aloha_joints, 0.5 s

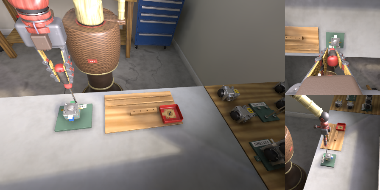R joints 2 12 23 95 0 49 -10, 591 -16 256, 1 0 -100, 14 -99 0, 31. Torso joints 263. Camera 952 172 601, -61 17 -77, 12 98 13
[0.033, 0.214, 0.399, 1.661, 0.005, 0.852, -0.177, 0.23, 0.263]

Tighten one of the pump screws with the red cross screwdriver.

[0.029, 0.206, 0.408, 1.660, 0.009, 0.848, -1.400, 0.16, 0.263]
